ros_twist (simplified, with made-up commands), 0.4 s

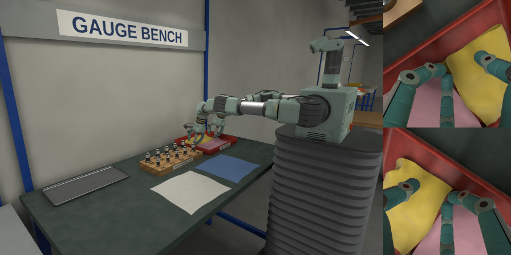R 714 -107 894, 30 0 -96, -96 0 -30, 31, tips 0 -50 147, 8 5 147, -9 5 147. L 714 111 897, 30 -1 -95, 95 0 30, 31, tips 0 50 147, 9 -5 147, -9 -5 147. Base. Camera -192 1156 1372, 64 -72 -26, -75 -67 0

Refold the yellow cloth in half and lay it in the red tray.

right_twist: {linear: {x: 0.012, y: -0.001, z: -0.027}, angular: {x: 0.01, y: -0.01, z: 0.00}}
right_gripper: {position: 0.031}
right_thumb: {thumb_x: 0.000, thumb_y: 0.000, thumb_z: 0.000}
right_index: {index_x: 0.000, index_y: 0.000, index_z: 0.000}
right_middle: {middle_x: 0.000, middle_y: 0.000, middle_z: 0.000}
left_twist: {linear: {x: 0.011, y: 0.000, z: -0.026}, angular: {x: 0.00, y: 0.00, z: 0.00}}
left_gripper: {position: 0.031}
left_thumb: {thumb_x: 0.000, thumb_y: 0.000, thumb_z: 0.000}
left_index: {index_x: 0.000, index_y: 0.000, index_z: 0.000}
left_middle: {middle_x: 0.000, middle_y: 0.000, middle_z: 0.000}
cmd_vel: {linear: {x: 0.000, y: 0.000}, angular: {z: 0.000}}
